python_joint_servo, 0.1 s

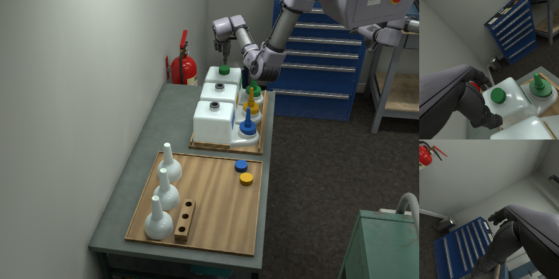R joints -47 33 135 137 30 -135, 309 -300 329, 56 -32 -77, 83 26 49, 96, tips 15 -12 123, 26 105 124, 5 106 125, -16 106 122, -40 102 103. L joints -1 18 106 31 -69 -22, 472 315 284, 1 1 -100, -90 43 -1, 66, tips 15 -6 124, 24 -88 126, 5 -87 125, -11 -40 66, -27 -38 59. Torso joints 790. Base. Camera -1146 997 1234, 73 -27 -63, -36 -93 -1
right.servo_j([-0.828, 0.568, 2.359, 2.397, 0.527, -2.357])
right.gripper.move(0.096)
right.move_thumb(0.015, -0.012, 0.123)
right.move_index(0.026, 0.105, 0.124)
right.move_middle(0.005, 0.106, 0.125)
right.move_ring(-0.016, 0.106, 0.122)
right.move_little(-0.040, 0.102, 0.103)
left.servo_j([-0.011, 0.312, 1.843, 0.545, -1.203, -0.379])
left.gripper.move(0.066)
left.move_thumb(0.015, -0.006, 0.124)
left.move_index(0.024, -0.088, 0.126)
left.move_middle(0.005, -0.087, 0.125)
left.move_ring(-0.011, -0.040, 0.066)
left.move_little(-0.027, -0.038, 0.059)
torso.move(0.790)
base.move(0.000, 0.000, 0.000)

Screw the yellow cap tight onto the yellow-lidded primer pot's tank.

right.servo_j([-0.828, 0.565, 2.359, 2.394, 0.526, -2.358])
left.servo_j([-0.145, 0.331, 1.986, 0.420, -1.169, -0.135])
left.gripper.move(0.067)
left.move_middle(0.005, -0.088, 0.125)
left.move_ring(-0.012, -0.040, 0.066)
left.move_little(-0.027, -0.037, 0.060)
